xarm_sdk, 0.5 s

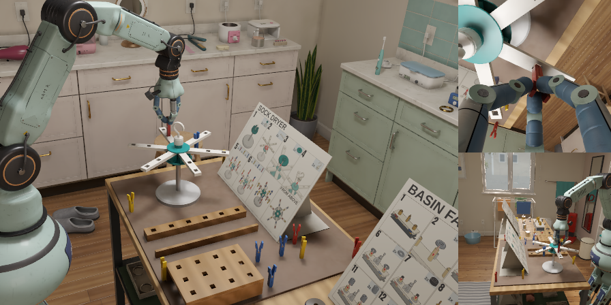R 487 216 251, 2 5 -100, 2 100 5, 6, tips 0 -11 147, 10 5 147, -10 6 147. Base. Camera 5 -1126 910, 41 78 -48, 90 -44 6
arm.set_servo_cartesian([486.6, 215.7, 250.9, 177.3, 0.9, 179.0])
arm.set_gripper_position(37)
arm.move_thumb(0.0, -10.8, 146.5)
arm.move_index(9.8, 5.3, 147.0)
arm.move_middle(-9.7, 5.5, 147.1)
base.move(0.0, 0.0, 0.0)

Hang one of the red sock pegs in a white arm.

arm.set_servo_cartesian([486.4, 215.7, 245.2, 177.3, 0.9, 179.0])
arm.set_gripper_position(0)
arm.move_thumb(0.0, -7.5, 144.5)
arm.move_index(3.9, 3.0, 144.0)
arm.move_middle(-3.4, 2.7, 144.1)
base.move(0.1, 0.0, 0.0)
